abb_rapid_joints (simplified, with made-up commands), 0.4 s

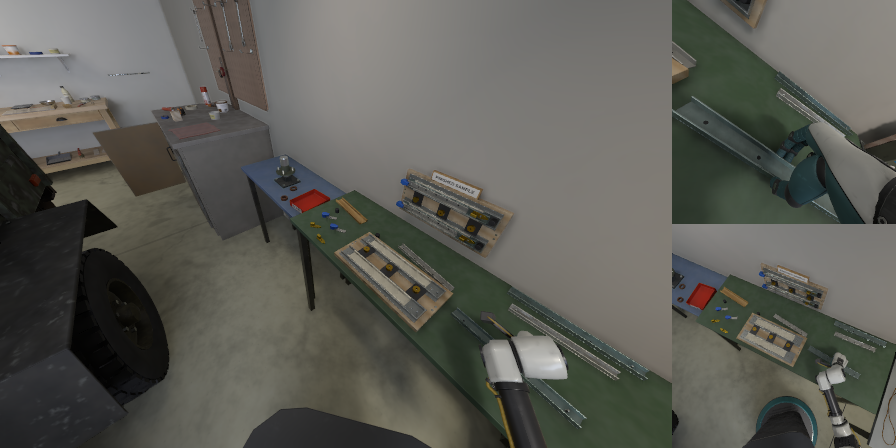R joints -4 21 103 -7 -74 51, 410 -405 18, 0 0 -100, 71 -70 0, 26, tips 15 26 124, 24 67 125, 6 67 125, -10 40 64, -21 39 57. Torso joints 445. Base. Camera 74 13 698, 75 16 -64, 20 -98 0
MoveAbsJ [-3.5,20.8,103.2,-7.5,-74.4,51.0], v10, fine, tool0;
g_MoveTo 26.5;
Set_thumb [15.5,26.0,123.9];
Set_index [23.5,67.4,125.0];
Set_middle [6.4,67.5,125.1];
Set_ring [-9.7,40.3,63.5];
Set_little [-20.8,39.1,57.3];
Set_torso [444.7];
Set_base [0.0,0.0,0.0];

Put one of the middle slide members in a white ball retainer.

MoveAbsJ [-3.4,21.5,105.0,-6.8,-76.3,50.9], v30, fine, tool0;
g_MoveTo 11.5;
Set_thumb [20.4,67.3,104.0];
Set_index [20.4,45.4,117.0];
Set_middle [5.6,45.4,115.1];
Set_ring [-9.6,40.2,58.8];
Set_little [-20.1,40.4,53.6];
